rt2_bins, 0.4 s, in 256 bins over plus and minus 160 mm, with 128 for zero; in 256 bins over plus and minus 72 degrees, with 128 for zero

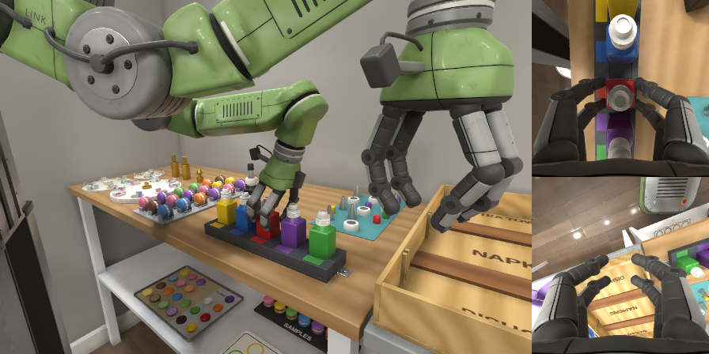R 340 -427 1072, 0 0 -100, 0 100 0, 31, tips 18 -24 146, 18 23 147, -18 23 147, -18 -23 147. L 371 -75 930, -12 33 -94, 94 33 0, 38, tips 19 26 146, 18 -27 146, -18 -27 146, -18 27 146. Base. Camera 83 -563 1170, 49 84 -25, 86 -51 -4

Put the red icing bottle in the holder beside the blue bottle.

0 161 161 120 128 127 159 193 128 128 128 128 128 128 128 128 128 128 128 128 128 128 141 128 128 128 150 128 136 128 128 121 128 128 121 128 128 136 128 128 128 128
